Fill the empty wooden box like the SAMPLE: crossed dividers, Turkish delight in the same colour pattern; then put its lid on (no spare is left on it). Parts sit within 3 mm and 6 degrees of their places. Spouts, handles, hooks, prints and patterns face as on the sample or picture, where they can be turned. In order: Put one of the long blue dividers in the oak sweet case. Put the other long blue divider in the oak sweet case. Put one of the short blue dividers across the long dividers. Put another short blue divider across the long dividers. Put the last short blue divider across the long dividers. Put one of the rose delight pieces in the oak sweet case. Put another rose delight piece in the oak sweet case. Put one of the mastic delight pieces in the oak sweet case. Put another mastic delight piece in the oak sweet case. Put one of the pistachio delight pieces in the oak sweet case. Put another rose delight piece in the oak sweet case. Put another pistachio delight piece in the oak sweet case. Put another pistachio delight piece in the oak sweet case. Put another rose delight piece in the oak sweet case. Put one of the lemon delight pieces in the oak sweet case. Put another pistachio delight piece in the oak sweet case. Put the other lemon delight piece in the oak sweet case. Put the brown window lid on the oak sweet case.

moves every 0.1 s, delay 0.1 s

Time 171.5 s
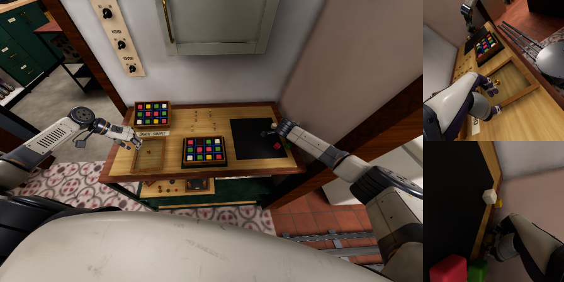C554 R608654366558581487522500598011t515528624i515564625m507544571r490540563l479539557e610591276 L405643341500600500401500487025t514473624i524433625m507433626r490460566l479461560e369581263

R499477500
R491474501m500500497r500501498l500501498e505489504
R479477501500498500500
R467485501499493500500
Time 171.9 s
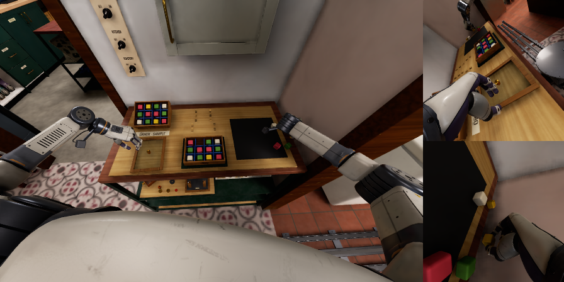C554 R607647366558581487522500598011t515528625i515564626m507544568r490540560l479540555e612589276 L405643341500600500401500487025t514473624i524433625m507433626r490460566l479461560e369581263

R460492501499488500500
R457497501500484500500
R456500501500482500500
R456501501500481500500e496500503
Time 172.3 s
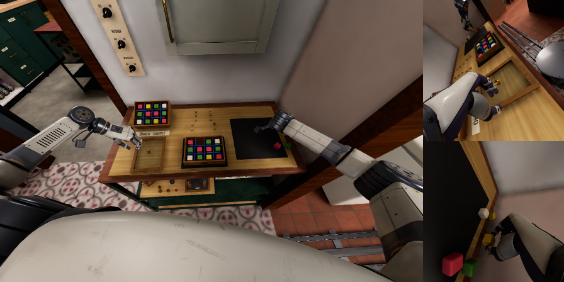C554 R591642367559581497505500600011t515528625i515564626m507544566r490541559l478540554e610589278 L405643341500600500401500487025t514473624i524433625m507433626r490460566l479461560e369581263

R456502501500480500500e496500504
R456503501500480500500e495501504
R459507501500482501500e494504503
R468512501500486501500
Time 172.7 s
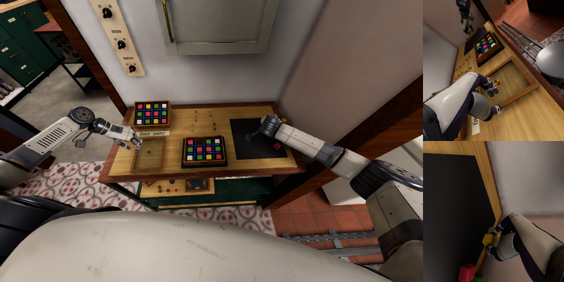C554 R574643368558580513478500598011t515528625i515564626m507544566r490541559l478540554e608589280 L405643341500600500401500487025t514473624i524433625m507433626r490460566l479461560e369581263

R480518500500491500500
R490517500
R497513500t501505499i500495499r500501500
R500507500500500501500t500502500i500498500
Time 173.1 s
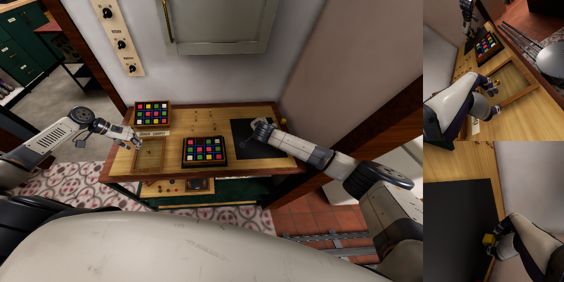C554 R566649368556580519468500595011t515528625i515564626m507544566r490541559l478540554e605592280 L405643341500600500401500487025t514473624i524433625m507433626r490460566l479461560e369581263

Rt500499500i500501500r500499500
Rt500497500i500503500r500499500
Rt500495500i500505500
Rt500493499i500507499m500499503r500500502l500500502
